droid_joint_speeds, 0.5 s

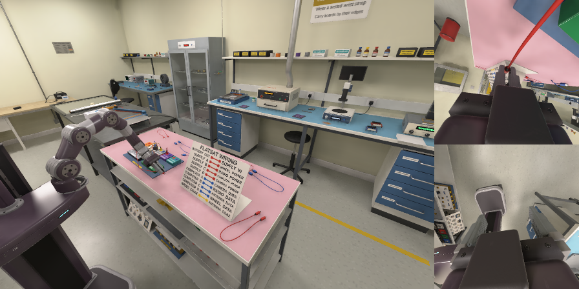R joints 19 -9 24 121 0 45 -19, 309 -273 217, 0 0 -100, 0 -100 0, 94. L joints 81 39 27 90 -108 -52 -143, 290 557 75, 73 -11 -67, 6 99 -10, 11. Torso joints 745. Base. Camera 978 -208 773, -32 82 -47, 94 34 -3

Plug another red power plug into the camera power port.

[0.00, 0.00, 0.00, 0.00, 0.00, 0.00, 0.00, 0.00, -0.01, -0.41, 0.17, 0.42, 1.08, 0.17, 0.50, 1.00, 0.000, 0.000, 0.000, 0.000]
